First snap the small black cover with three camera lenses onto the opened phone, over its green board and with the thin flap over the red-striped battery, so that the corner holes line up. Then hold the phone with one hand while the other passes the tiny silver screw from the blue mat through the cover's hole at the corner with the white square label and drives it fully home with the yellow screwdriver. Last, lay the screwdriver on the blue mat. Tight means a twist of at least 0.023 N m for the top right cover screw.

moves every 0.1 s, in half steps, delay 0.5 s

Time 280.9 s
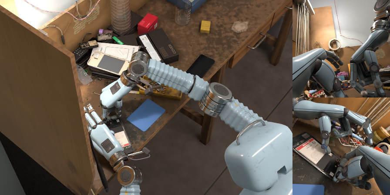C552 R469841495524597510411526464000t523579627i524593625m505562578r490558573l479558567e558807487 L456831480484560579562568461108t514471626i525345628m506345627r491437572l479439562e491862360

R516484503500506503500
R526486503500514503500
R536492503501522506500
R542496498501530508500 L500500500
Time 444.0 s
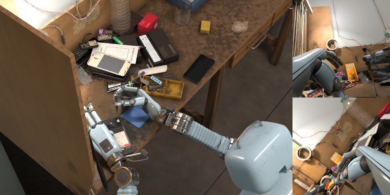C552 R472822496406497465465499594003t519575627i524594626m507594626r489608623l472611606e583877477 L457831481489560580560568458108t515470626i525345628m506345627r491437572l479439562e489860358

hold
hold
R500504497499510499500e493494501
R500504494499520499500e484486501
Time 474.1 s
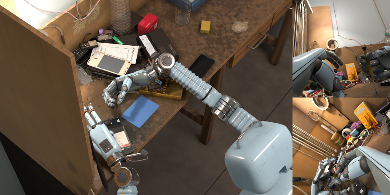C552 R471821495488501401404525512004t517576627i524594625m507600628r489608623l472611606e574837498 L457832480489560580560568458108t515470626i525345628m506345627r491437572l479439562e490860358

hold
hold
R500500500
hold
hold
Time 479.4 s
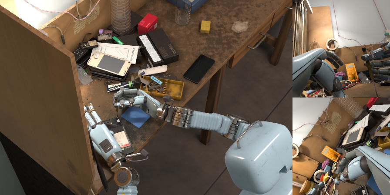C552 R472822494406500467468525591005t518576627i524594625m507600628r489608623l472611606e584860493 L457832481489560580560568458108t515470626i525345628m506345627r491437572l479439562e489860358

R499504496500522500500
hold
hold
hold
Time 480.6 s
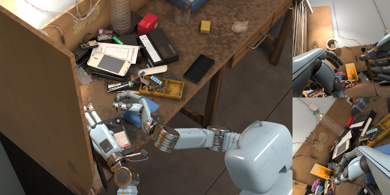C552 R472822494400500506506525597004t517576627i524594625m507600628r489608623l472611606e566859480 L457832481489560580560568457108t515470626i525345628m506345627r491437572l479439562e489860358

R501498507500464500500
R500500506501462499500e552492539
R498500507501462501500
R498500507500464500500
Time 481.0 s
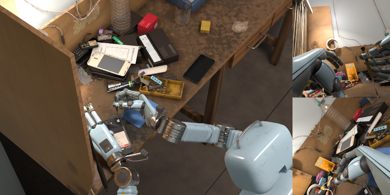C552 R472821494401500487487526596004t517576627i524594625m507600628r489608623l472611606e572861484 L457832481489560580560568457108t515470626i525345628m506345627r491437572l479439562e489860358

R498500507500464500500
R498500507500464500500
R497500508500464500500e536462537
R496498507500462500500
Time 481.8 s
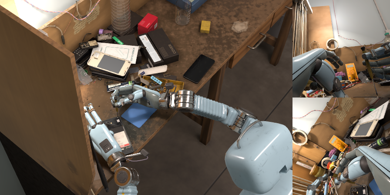C552 R472821494423500436439526575004t517576627i524594624m507600628r489608623l472611606e591857499 L457832481489560580560568457108t515470626i525345628m506345627r491437572l479439562e490860358

R494498506500464500500
R493498504500464500500
R493500501501464501500
R494500500501466501500
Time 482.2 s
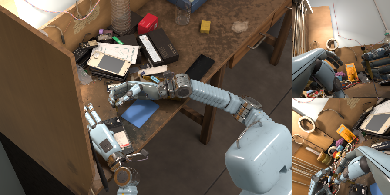C552 R472821494444501417420526554004t517576627i524594624m507600628r489608623l472611606e595848505 L457831481489560580560568457108t515470626i525345628m506345627r491437572l479439562e489860358

R494498500500472500500
R496498499500480500500
R499500499501490501500
R500504500
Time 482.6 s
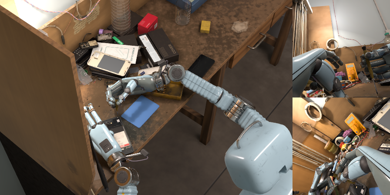C552 R471821495468500405408526531004t517576627i524594624m507600628r489608623l472611606e587845503 L457832481489560579560568457108t515470626i525345628m506345627r491437572l479439562e489860358

hold
hold
hold
hold
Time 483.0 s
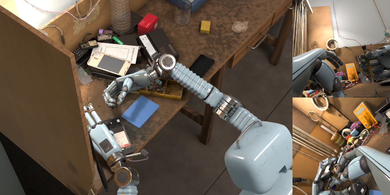C552 R471821495488500401404525512004t517576627i524594624m507600628r489608623l472611606e576838499 L457832481489560580560568458108t515470626i525345628m506345627r491437572l479439562e489860358

R500502500
R501504501
R501504501
R500504500
R500504500
R500504500501502499500
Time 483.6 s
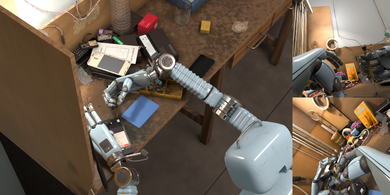C552 R471821495488500401404525512004t517576627i524594624m507600628r489608623l472611606e575837499 L457832481489560580560568457108t515470626i525345628m506345627r491437572l479439562e489860358

R503504500500510497500
R504506501499522499500
R506506500500536500500
R510506499501546499500e582532527
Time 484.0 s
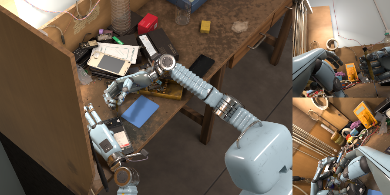C552 R471822495487500401404525512004t517576627i524594624m507600628r489608623l472611606e575838499 L457832481489560579560568457108t515470626i525345628m506345627r491437572l479439562e489860358

R510506496501548499500e580512528
R510506493499548499500e565500524
R510508490499548499500e542506512
R509508489500548500500
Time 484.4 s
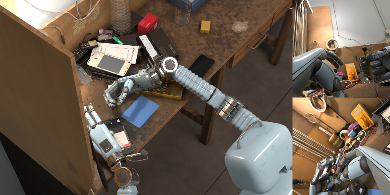C552 R471822495479500402405526520004t518576627i524594624m507600628r489608623l472611606e580842501 L457832481489560580560568458108t515470626i525345628m506345627r491437572l479439562e490860358

R506506489500548500500
R504506490499550501500
R504506493499550501500 L500502503
R504506493499550501500
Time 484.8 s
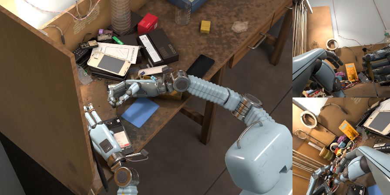C552 R472822495446501416419526553005t518576627i524594624m507600628r489608623l472611606e596845506 L457832481489560580560568457108t515470626i525345628m506345627r491437572l479439562e489860358

R503506492499550499500e436522454
R502506490499552499500e430510454 L500502500
R500506489499552501500e427504451
R500506489499548501500e429498447
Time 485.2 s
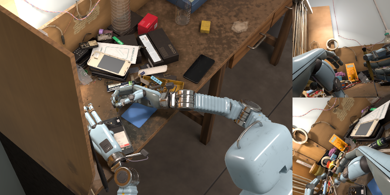C552 R472822494419501441443525578005t518576627i524594624m507600628r489608623l472611606e594853502 L457832481489560580560568458108t515470626i525345628m506345627r491437572l479439562e489860358

R499504490499540499500e440502444
R499504493499530499500e454508447
R499502496e472512463
R499498499500506500500e488510479
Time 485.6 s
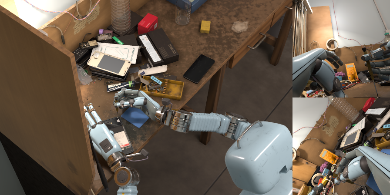C552 R473822494403501475476525594005t518576627i524594624m507600628r489608623l472611606e580858492 L457831481489560579560568457108t515470626i525345628m506345627r491437572l479439562e490860359

R500496500500502500500e493508484
R500494500500498500500e497508489
R500494503500486500500
R500498506500472500500
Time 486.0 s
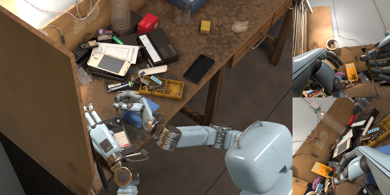C552 R473822494400500505505525597005t518576627i524594624m507600628r489608623l472611606e567859481 L457831481489560580560568458108t515470626i525345628m506345627r491437572l479439562e490860359

R501500510500460500500
R500500511500450500500e567508552
R500498511500444500500e574498559
R498498510500444500500e571490559
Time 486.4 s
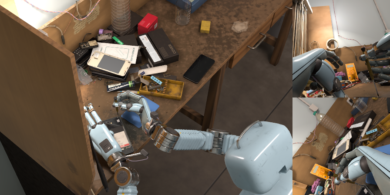C552 R472821494400500507506525597004t517576627i524594624m507600628r489608623l472611606e565861478 L457831481489560580560568457108t515470626i525345628m506345627r491437572l479439562e489860358

R497500508500444500500e566478556
R497500508500444500500e561464555
R497498508500444500500e550452552
R496498510500444500500e533446543
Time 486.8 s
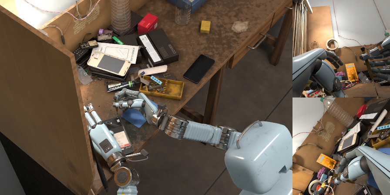C552 R472822494402501478479525594004t517576627i524594624m507600628r489608623l472611606e576863485 L457831481489560580560568457108t515470626i525345628m506345627r491437572l479439562e490860358

R494498511500444500500e507452527
R493496513500446500500e476462507
R491498511500446500500
R490496504500446500500
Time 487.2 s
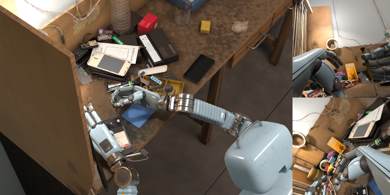C552 R472822494420501440442526577004t517576627i524594624m507600628r489608623l472611606e590859497 L457831481489560579560568457108t515470626i525345628m506345627r491437572l479439562e489860358

R492496500501454501500
R494496497501466501500
R497500500501484501500
R500504500500496500500
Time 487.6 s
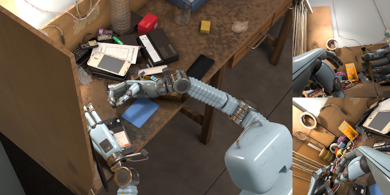C552 R472822495452501412415526546004t517576627i524594624m507600628r489608623l472611606e591849503 L457831481489560579560568457108t515470626i525345628m506345627r491437572l479439562e489860358

hold
hold
hold
hold
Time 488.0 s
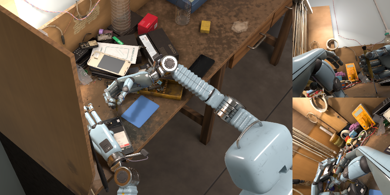C552 R471821495486500401404526514004t517576627i524594624m507600628r489608623l472611606e576839499 L457831481489560579560568458108t515470626i525345628m506345627r491437572l479439562e490860358

hold
R500502500
R500504500
R500504500
R500504500
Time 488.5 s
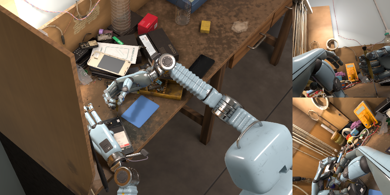C552 R471822495488500401404526512004t517576627i524594624m507600628r489608623l472611606e575838498 L457831481489560579560568457108t515470626i525345628m506345627r491437572l479439562e490860358

R500504500
R500504500500502500500
R503504500501510499500
R504506501501522499500
R507506502501536499500
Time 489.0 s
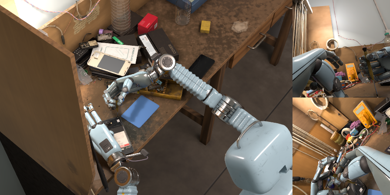C552 R471822495487500401404526512004t517576627i524594624m507600628r489608623l472611606e575838498 L457831481489560579560568457108t515470626i525345628m506345627r491437572l479439562e490860358

R508506500500546500500
R510506496500550500500
R510506493500548500500
R510508490500548500500
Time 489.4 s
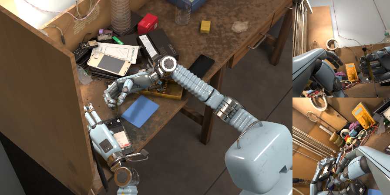C552 R471822495482501402405526518005t518576627i524594624m507600628r489608623l472611606e576840499 L457831481489560580560568457108t515470626i525345628m506345627r491437572l479439562e490860358

R509508489500548500500
R507506490500548500500
R504506493497550500500
R504506493497550500500
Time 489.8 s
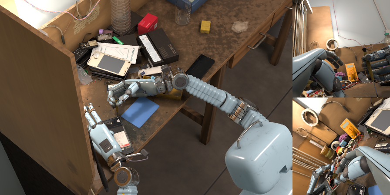C552 R472823495450501414417526549005t518576627i524594624m507600628r489608623l472611606e591848503 L457831481489560580560568457108t515470626i525345628m506345627r491437572l479439562e490860358

R504506493500550500500
R503506492500550500500
R502506490497550500500e433512451
R500506489499550499500e430502451
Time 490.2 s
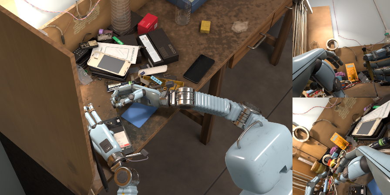C552 R472823494422501437440525576005t518576627i524594624m507600628r489608623l472611606e595853502 L457831481489560580560568458108t515470626i525345628m506345627r491437572l479439562e490860358

R500506492500550500500e433494448
R500504492500540500500
R499504493500528500500e458500457
R499502496499516499500
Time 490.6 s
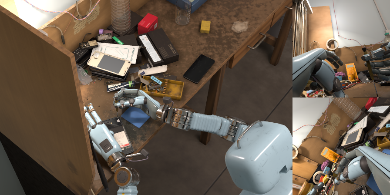C552 R473822494404500471472525593005t518576627i524594624m507600628r489608623l472611606e583861492 L457831481489560580560568458108t515470626i525345628m506345627r491437572l479439562e490860359

R499500499e488506479
R501496501
R501494501500498500500
R500494503499488501500
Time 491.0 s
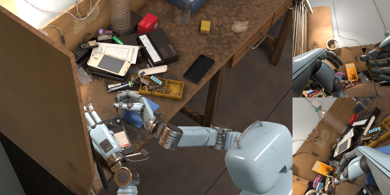C552 R473822494400500502502524597005t518576627i524594624m507600628r489608623l472611606e569860482 L457831481489560580560568458108t515470626i525345628m506345627r491437572l479439562e490860359

R500498506499474501500
R501500510500458500500
R500500511500448500500e567510555
R498498510501446501500e573498560
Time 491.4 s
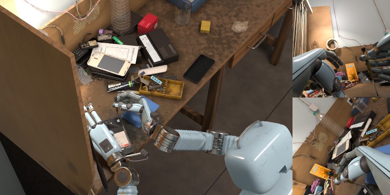C552 R473822494400501507507525597004t517576627i524594624m507600628r489608623l472611606e565861477 L457831481489560580560568457108t515470626i525345628m506345627r491437572l479439562e490860358

R498498510501444501500
R498498510501442499500
R496500510501444499500
R494498508500444500500
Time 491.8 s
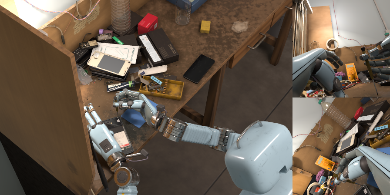C552 R472822494401501483484526595004t517576627i524594624m507600628r489608623l472611606e572863482 L457831481489560580560568457108t515470626i525345628m506345627r491437572l479439562e490860358

R496498510500444500500
R496498513500446500500
R493498513500446500500
R491496508500446500500
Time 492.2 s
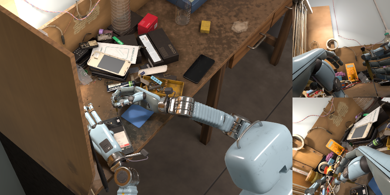C552 R472822494417501444446526580004t517576627i524594624m507600628r489608623l472611606e587861494 L457831481489560579560568457108t515470626i525345628m506345627r491437572l479439562e490860358

R490496504500446500500
R493496501501454501500
R494496500501466501500
R496500499500482500500
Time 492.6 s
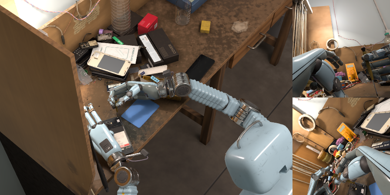C552 R472822495448501415418526551004t517576627i524594624m507600628r489608623l472611606e593850503 L457831481489560579560568457108t515470626i525345628m506345627r491437572l479439562e490860358

R499502499
hold
hold
hold
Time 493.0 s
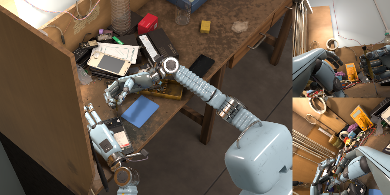C552 R472821495483500401405526517004t517576627i524594624m507600628r489608623l472611606e579841500 L457832481489560579560568458108t515470626i525345628m506345627r491437572l479439562e490860358

hold
hold
R501502501
hold
